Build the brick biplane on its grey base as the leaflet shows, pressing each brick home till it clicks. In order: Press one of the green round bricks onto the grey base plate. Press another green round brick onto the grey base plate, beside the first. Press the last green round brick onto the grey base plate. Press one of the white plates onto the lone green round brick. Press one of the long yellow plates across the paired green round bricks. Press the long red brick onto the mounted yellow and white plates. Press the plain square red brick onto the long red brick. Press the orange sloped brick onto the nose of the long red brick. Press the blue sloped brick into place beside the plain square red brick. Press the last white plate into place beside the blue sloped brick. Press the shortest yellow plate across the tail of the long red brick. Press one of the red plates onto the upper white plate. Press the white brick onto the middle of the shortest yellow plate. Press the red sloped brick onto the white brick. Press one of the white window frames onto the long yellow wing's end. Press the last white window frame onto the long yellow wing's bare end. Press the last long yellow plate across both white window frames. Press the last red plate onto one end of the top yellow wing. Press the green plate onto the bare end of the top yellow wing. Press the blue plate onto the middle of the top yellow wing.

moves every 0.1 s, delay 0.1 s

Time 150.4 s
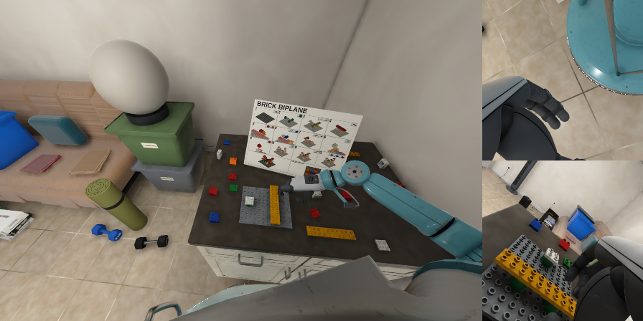C547 R543629324472596504406472518036t517513615i516584618m506544587e617582261 L439734186511572432521431430052t515487624i521420625m504420625e439611196 E486547

Rt499476508i504518507m498559539
Rt499484502i504508502m500546521
Rt500493500i503505500m500528504
Rt499497499m500513499
hold
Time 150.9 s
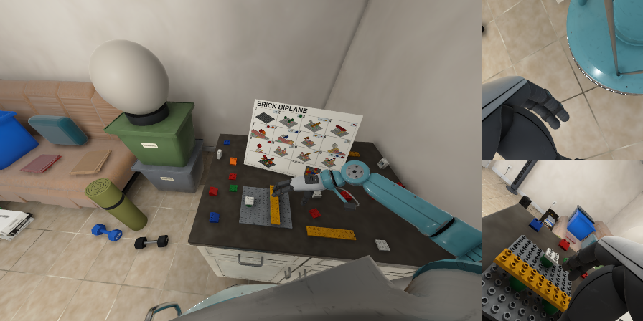C547 R543629324472596504406472518096t516488623i521604625m504601626e617582261 L439734186511572432521431430052t515487624i521420625m504420625e439611196 E486547

R504500500499501499500t499504501i500497501m500497500
R522499503499507498500t500510502i500492501m500488500
R542498506499513497500t500515501i500489500
R553499507499516496500t500512501m500488500
R555500508499517495500i500496498m500488500
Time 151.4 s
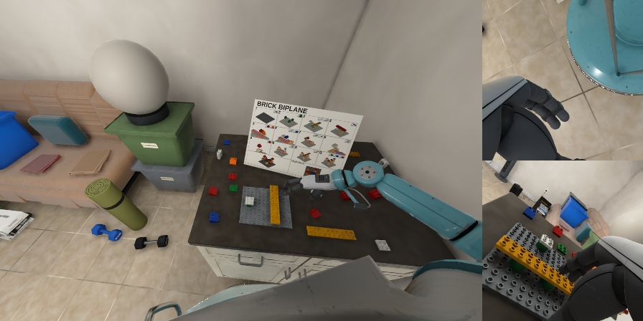C547 R558629326476597506409476533077t515500625i521592626m504593625e622576256 L439734186511572432521431430052t515487624i521420625m504420625e439611196 E486547

R555500508499517495500i500494499m500488500
R555500508498517496500t500501498i500489500m500495500
R555500508498517496500t500506499m500496500
R555500508498517496500t500509499i500495500
R555500508497517496500t500502500i500498500e504491491
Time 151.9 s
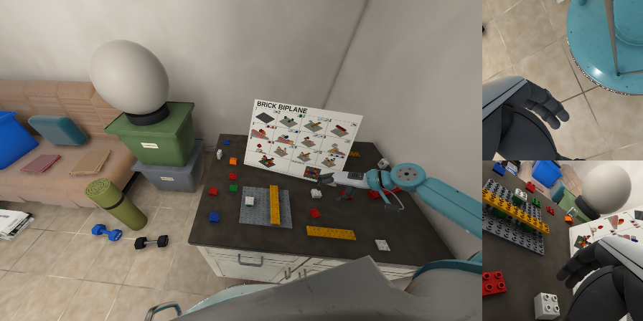C547 R588629331486599509422483560058t515509625i521581625m504581625e626571246 L439734186511572432521431430052t515487624i521420625m504420625e439611196 E486547

R555501508497517496500t501515499i500488499m500493499e504491495
R554500509497517496500t500503500i500499500m500499500
R554500509497517496500t500512499i500494499m500497499
R555500508497516496500t499496500i500506500m500503500
R555500508497516496500
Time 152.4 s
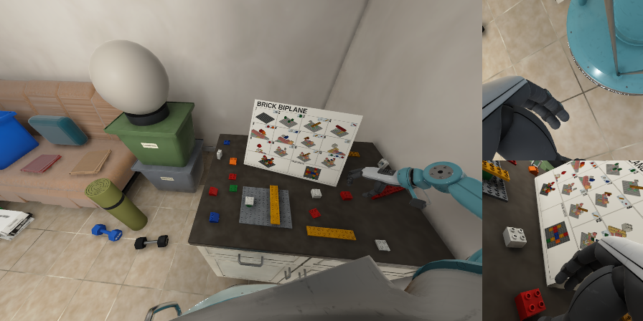C547 R617629335494600506443492582043t515519624i521576625m504578625e628568246 L439735186511572432521431430052t515487624i521420625m504420625e439611197 E486547

R555500509496517497500e504490512
R553502509496517497500e504489516
R547508508496516497500
R539513506497514498500
R523510504
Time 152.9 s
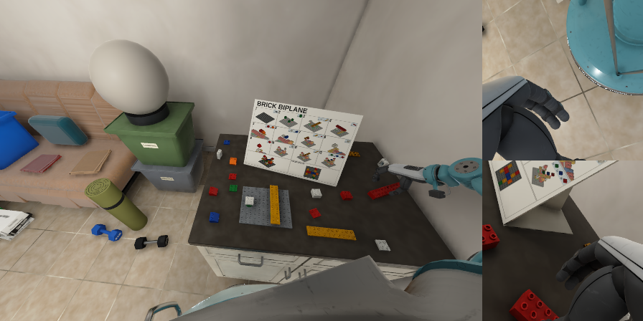C547 R643632339499600500469499595052t515513624i521580625m504580625e628564254 L439734185511572432521431430052t515487624i521420625m504420625e440611196 E486547

R508504502500503499500
hold
R499500499500500499500
hold
hold
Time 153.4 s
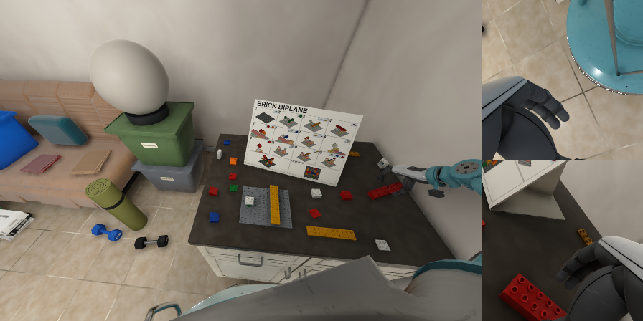C547 R645633339500600500471500596052t515513624i521581625m504580625e628565254 L439734186511572432521431430052t515487624i521420625m504420625e440611196 E486547

hold
hold
R499501500
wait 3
R500508501t501507500i500494500m500495500
R501516501t501512500i500489500m500489500
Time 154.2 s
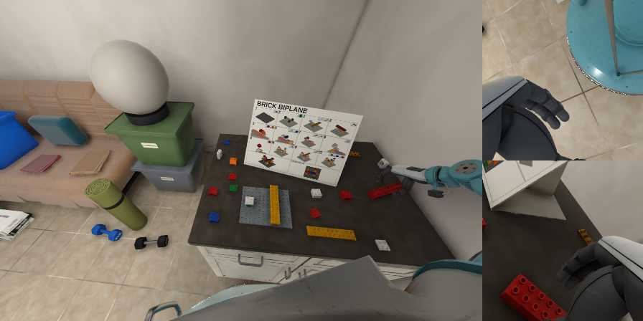C547 R645634339500600500471500596051t515514624i521580625m504579625e628565255 L439734186511572432521431430052t515487624i521420625m504420625e440611196 E486547

R501519501500500501500t500513500i500488500m500489500
R500516500t500511500i500489500m500489500
R500510500t500502500i500498500m500499500
Rt501505498i500497499m500499499
Rt501509498i500494499m500497499
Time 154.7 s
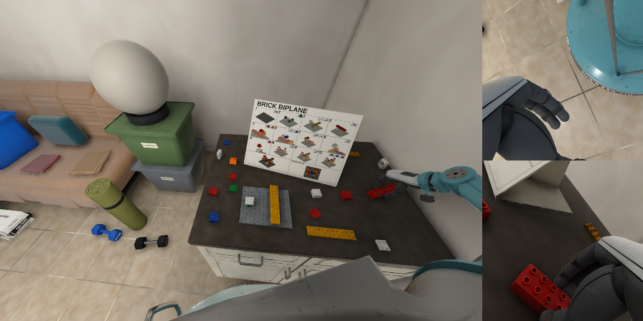C547 R645640340499600500471500596030t515525624i521569625m504569625e626570257 L439734186511572432521431430052t515487624i521420625m504420625e440611196 E486547

R500501500t501510498
Ri500493498m500495499
Rt500511498i499492498
Rt501512497
Rt501513497i499492498
R500499500t501514496i500491498m500495499
R499488499500501500500
R496474499500502500500t501516496i500489498
R482466498500503500500
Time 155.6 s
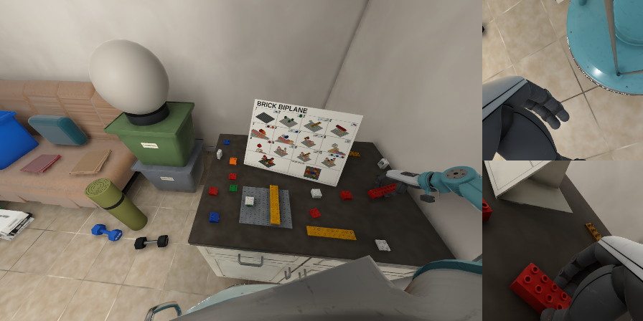C547 R645637339500600500472500596027t515526624i521568625m504568625e627566254 L439734185511572432521431430052t515487624i521420625m504420625e439611196 E486547

R467468497500504500500t501518495i499488497m501493498
R455479495500504500500
R449490494500504500500t502520495i499487496e501498481
R446497494500504501500t502521494i500486496e499503485
R445499495500505501500e498505492
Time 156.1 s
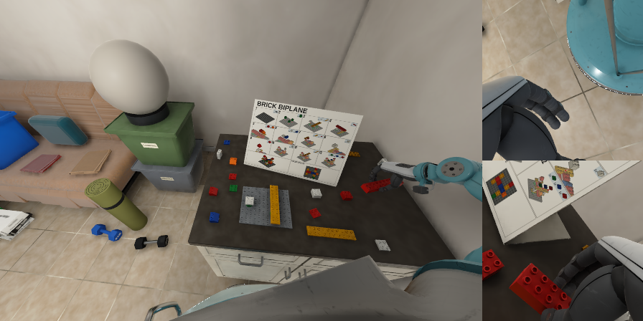C547 R628626337501600500478500597027t515526624i521567625m504568625e630561245 L439734186511572432521431430052t515487624i521420625m504420625e439611196 E486547

R445500494500505501500t502523493i499485495m500492497
R446500494500505500500
R447500494500505500500t503525492i499484495m500491497
R447500495500505501500
R446500495500504501500t503527491i500483495
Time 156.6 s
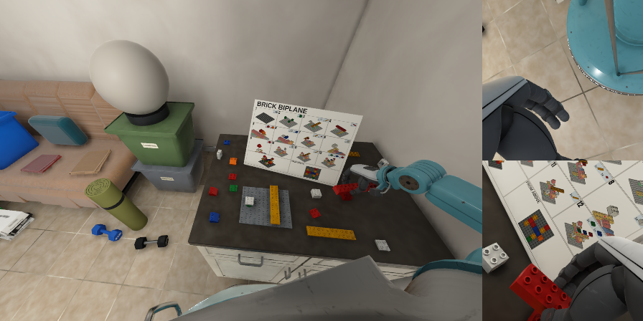C547 R596626334501600500487500599026t515526624i521567625m504568625e628567245 L439735186511572432521431430052t515487624i521420625m504420625e439611197 E486547

R446500494500504500500
R447500494500505500500t503529490i499482494m500490497
R447500494500505501500
R446500494500504501500t503530489i499480493m500489496
R446500494499504501500t504531488
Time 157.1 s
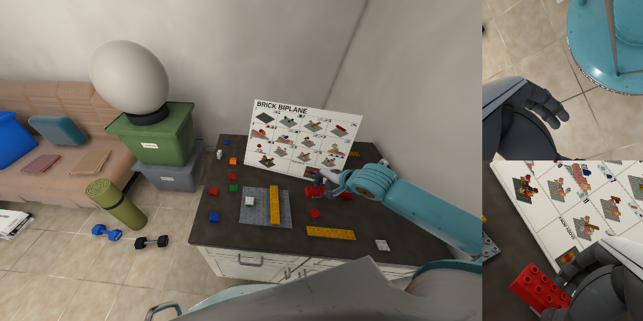C547 R568626331500600500496500600026t515527624i521567625m504568625e619581255 L439735186511572432521431430052t515487624i521420625m504420625e439611197 E486547

R446500494499504500500t504532487i499479492m501489495
R446500494500504500500
R446500494500504500500t504533486i499478491m501488495
R446500494500504501500t504534485i499477491
R446500494500504501500
